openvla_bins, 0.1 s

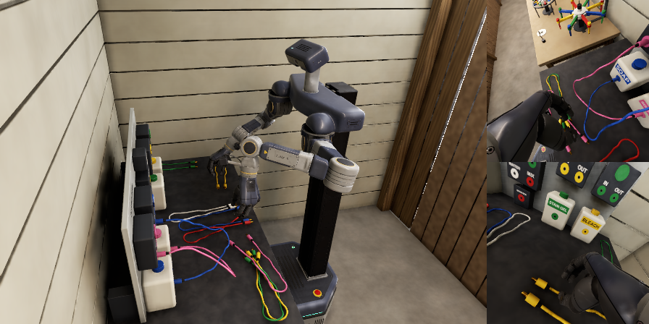R -136 58 1778, -5 95 31, -99 0 -16, 24, tips 15 27 124, 24 66 125, 6 67 126, -10 40 66, -21 39 59. L -28 165 1214, -39 62 68, -33 -79 52, 24, tips 15 -27 124, 24 -66 125, 6 -66 125, -10 -40 66, -21 -39 59. Base. Camera 1014, 2 -86 -51

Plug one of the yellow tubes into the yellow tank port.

128 130 127 128 128 128 64 128 128 128 128 128 128 128 128 128 128 128 128 128 128 128 128 128 128 128 128 128 64 128 128 128 128 128 128 128 128 128 128 128 128 128 128 128 128 128 128
